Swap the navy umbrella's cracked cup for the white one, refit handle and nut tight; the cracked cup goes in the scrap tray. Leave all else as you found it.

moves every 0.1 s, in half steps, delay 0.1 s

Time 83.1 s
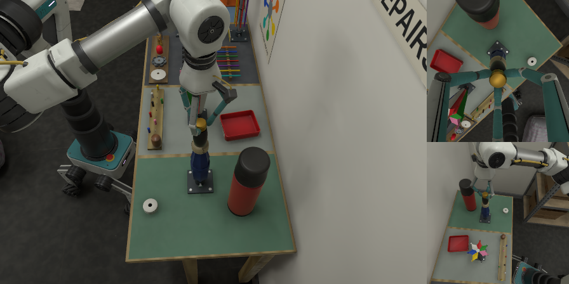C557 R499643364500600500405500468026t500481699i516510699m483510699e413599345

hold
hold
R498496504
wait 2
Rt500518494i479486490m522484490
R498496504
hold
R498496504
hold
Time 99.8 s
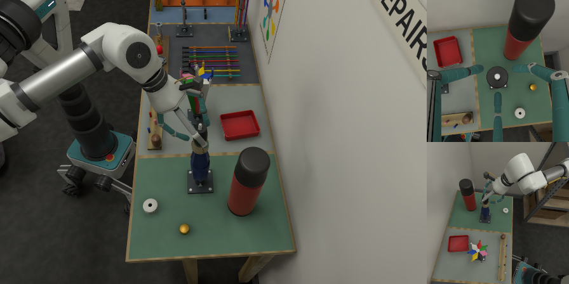C557 R498655363544590498451522416061t500463700i532519700m468519699e386608326

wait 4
R500496503
hold
hold
Rt500506500i495497500m505497500
R498498504500498500500t500511500i490494500m509494500
Rt500512500i490494500m510494500
R498498504500496500500t500512500i489494500m510494500
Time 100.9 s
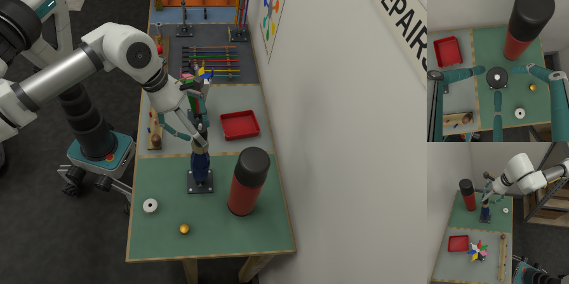C557 R498655364544590498452522415045t500472700i525515700m475514699e386608326

Rt500503499i496498499m504498499
R498496501499496498500t500508497i489494496m511493496
Rt500515495i481489493m519489493
R498494501500496500500t500514496i484490494m518490494
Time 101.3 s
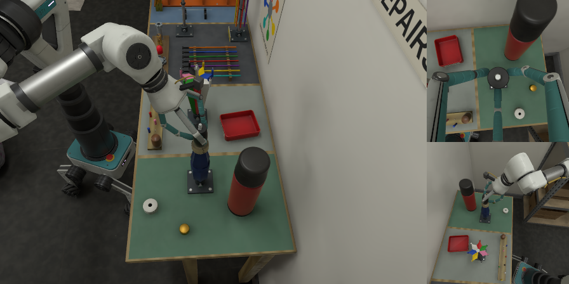C557 R498655364544590499453522414035t500476699i520512699m478512699e385608326

R498486504
R498474504
R498450504m517491495
R498428504i485489494
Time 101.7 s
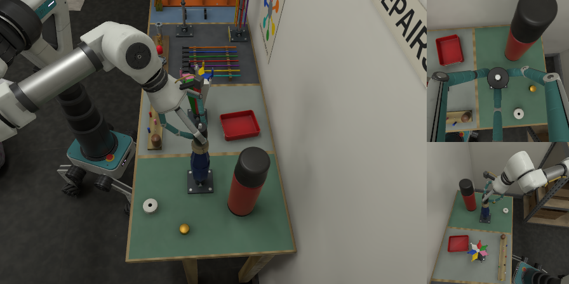C557 R498652364543590500454522414034t500477699i520512699m479512699e386607326

R497410503e505466512
R497404503t500515495i482488493m519490493e503462513
R492410506t500517495i480486492m522488492e503464513
R485422510500498500500t500519494i477484491m525487491e498472510
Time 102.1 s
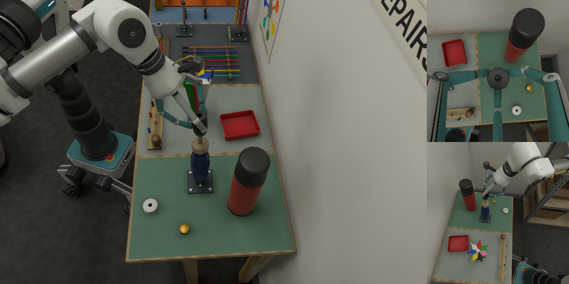C557 R498638364544590500455522414034t500477698i520512699m479512699e387601329

R462446521498496501500m524486491e482484500
R440478528498494501500e465496490
R429522533500492503500t500512497i485489495m516491495
R430562532500492503500
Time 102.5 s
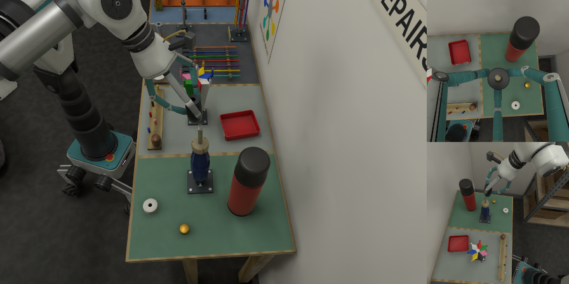C557 R491630367543590501457521412033t500478698i520512699m480512699e383599328

R442594527498492504500i485488494
R452612524499490506500
R461622519499490506500
R469624515501490504500e467554478
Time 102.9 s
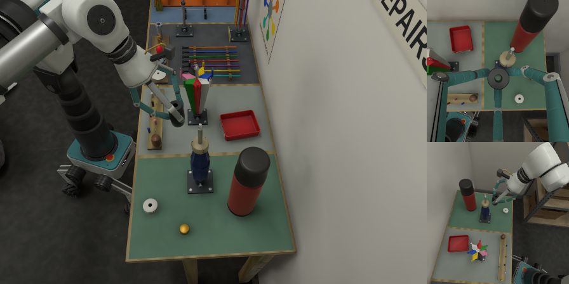C557 R482647371541591502461520410034t500477699i520512699m480512699e376607323

R473626512501490504500e469552481
R476626512500490503500e472550484
R478628511500490503500e476552486
R481626508500490503500e480552488
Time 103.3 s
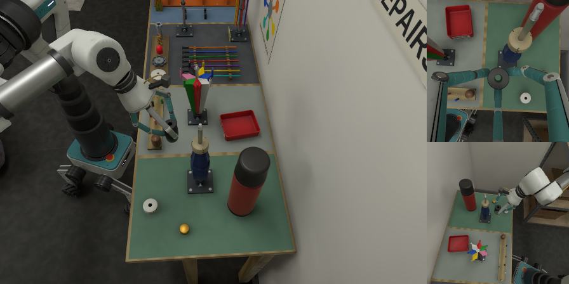C557 R477669373539592504466519408034t500477699i520512699m480512699e372616321

R484626508500490503500e485548489
R485628507500490503500
R485628507500490503500
R487624506500490503500
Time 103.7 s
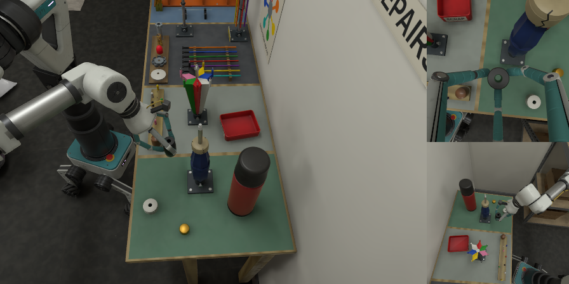C557 R474692374537593507471518406034t500477699i520512699m480512699e371624319

R488612505500492503500i484489494m515490495
R493594504
R495570504e499520498
R498548504
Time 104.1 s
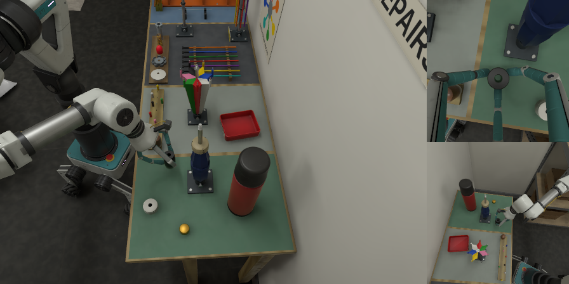C557 R473711374535593508475518405034t500477699i520512699m480512699e371631319

R500530503
R500520503
R500510503
hold
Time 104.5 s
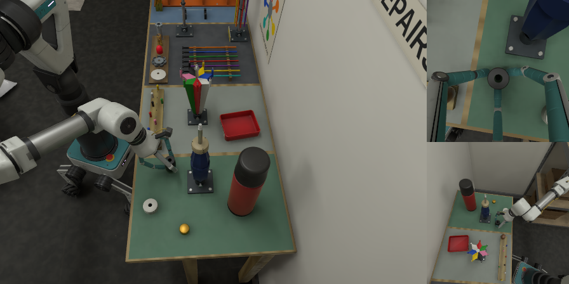C557 R473717374535593508475518405034t500477699i520512699m480512699e372632319

hold
R498498501
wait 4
R500500503
R500506503
